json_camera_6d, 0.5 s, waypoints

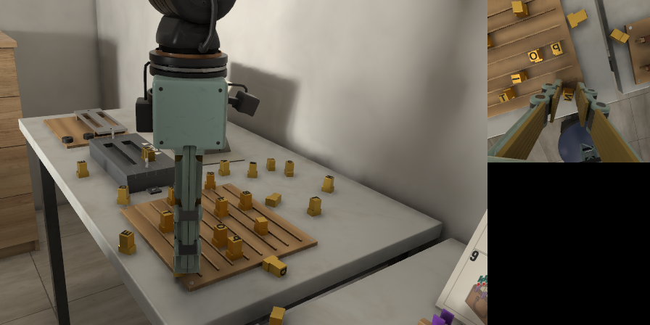R -78 117 597, -6 93 36, 15 37 -92, 28. Camera 369, 6 -93 -36
{"arm": {"position": [-0.078, 0.117, 0.597], "rotation": [0.986, -0.003, 0.165, 0.155, 0.366, -0.918], "gripper": 0.028}}

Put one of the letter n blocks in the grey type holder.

{"arm": {"position": [-0.078, 0.117, 0.597], "rotation": [0.986, -0.004, 0.165, 0.155, 0.366, -0.918], "gripper": 0.000}}
